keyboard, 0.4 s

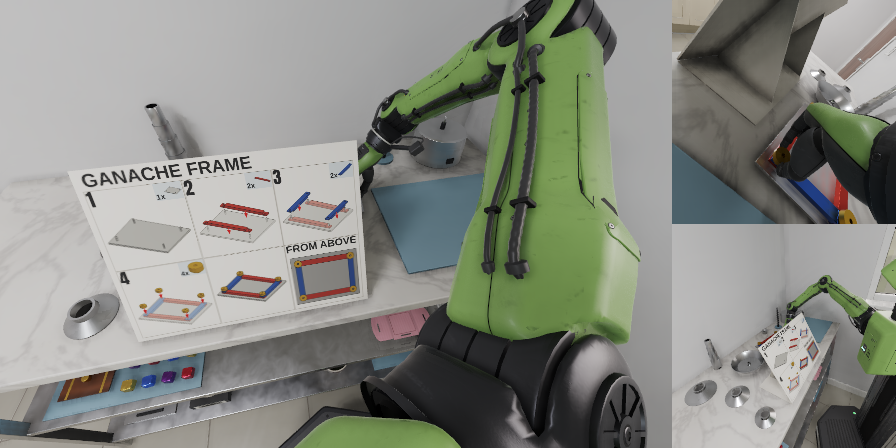R 46 455 498, 0 100 0, -94 0 -33, 11, tips 8 29 124, 16 65 125, 7 44 71, -10 42 64. Base. Head -38 48. Camera 492, 0 74 67, 100 0 0

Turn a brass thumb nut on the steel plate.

> z7 thumb -2 -19 3 index -2 18 3
